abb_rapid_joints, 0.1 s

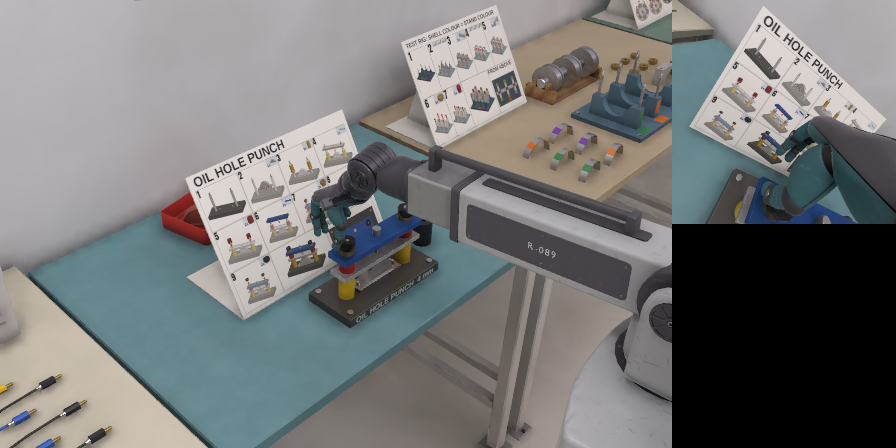R joints 3 86 73 -10 -50 17, 711 -40 979, 0 0 -100, 96 -27 0, 40, tips 20 18 123, 24 73 123, 6 73 123, -8 32 78, -18 32 70. Torso joints 717. Base. Camera -89 909 1858, 52 -64 -57, -77 -64 0
MoveAbsJ [2.7,86.1,72.6,-9.8,-50.3,16.8], vmax, fine, tool0;
g_MoveTo 39.8;
Set_thumb [19.8,18.2,122.6];
Set_index [24.0,72.9,123.2];
Set_middle [6.3,73.1,122.9];
Set_ring [-8.3,31.5,77.8];
Set_little [-18.4,32.1,70.2];
Set_torso [717.5];
Set_base [0.0,0.0,0.0];

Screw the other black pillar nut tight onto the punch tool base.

MoveAbsJ [4.1,86.1,81.6,-7.2,-49.7,12.6], vmax, fine, tool0;
g_MoveTo 35.2;
Set_thumb [16.2,22.4,122.1];
Set_index [24.0,73.0,123.2];
Set_middle [6.3,73.2,122.8];
Set_ring [-8.4,31.1,76.9];
Set_little [-17.9,32.5,70.1];
Set_base [-0.1,0.0,0.0];
